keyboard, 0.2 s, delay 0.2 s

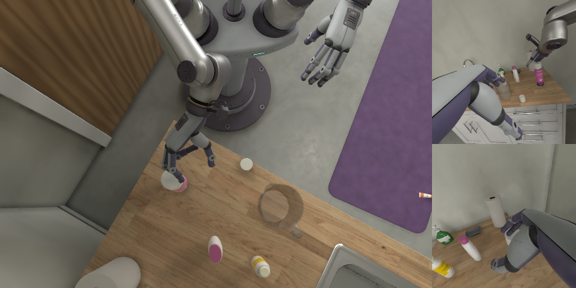R -50 816 85, 28 69 -66, -92 -1 -40, 68, tips 17 9 137, 26 93 138, 6 95 139, -11 30 88. L 235 763 357, -40 88 -26, 12 33 94, 106, tips 17 12 136, 28 -115 137, 5 -116 138, -18 -116 134. Camera 1054, 0 98 18, 100 0 0

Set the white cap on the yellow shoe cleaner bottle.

R> d22 f31 w11 k4 q4 l1 x1
